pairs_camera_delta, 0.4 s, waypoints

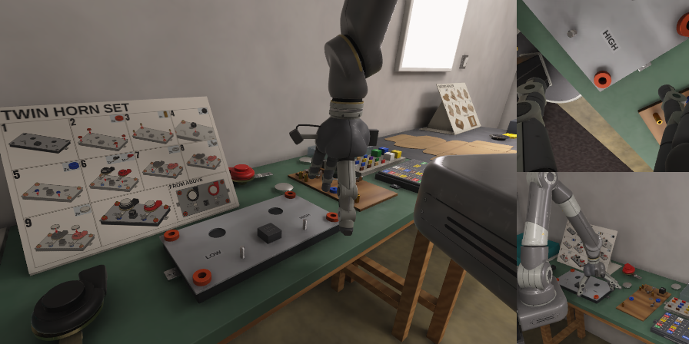R 162 59 559, -1 93 35, 4 -35 93, 152, tips 0 -91 177, 30 122 159, 0 89 179, -30 125 157. Camera 327, 0 -93 -36

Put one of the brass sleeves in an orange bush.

position x=+5 y=-3 z=+7 rotation rx=+0.5 ry=+3.6 rz=+1.1 grip=-19 thumb thumb_x=+0 thumb_y=+12 thumb_z=-1 index index_x=+0 index_y=+2 index_z=-2 middle middle_x=+0 middle_y=-13 middle_z=+0 ring ring_x=+0 ring_y=+0 ring_z=+0
